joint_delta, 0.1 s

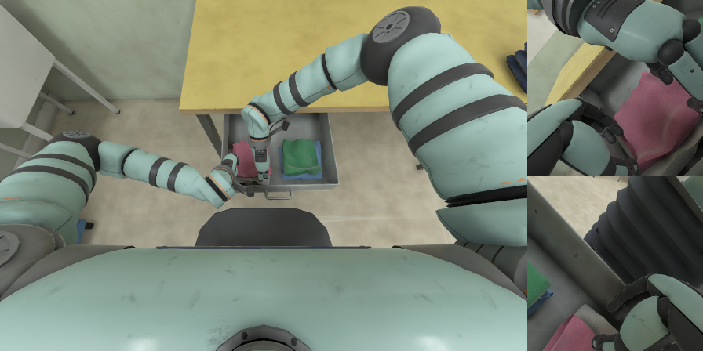R joints 100 16 -118 85 -62 64 42, 340 1 755, 9 1 -100, -100 0 -9, 31, tips 13 17 104, 17 61 105, 3 61 105. L joints 56 42 -95 130 39 -115 147, 340 98 755, 9 0 -100, -100 -1 -9, 30, tips 13 -18 105, 18 -60 105, 3 -61 105. Torso joints 227. Base. Head 0 63. Camera 127 1 1321, 32 0 -95, 0 -100 0

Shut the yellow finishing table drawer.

R522536510531512509510501t500500500i500500500m500500500 L521521512530530493492501t500500500i500500500m500500499 B500500500 E500499
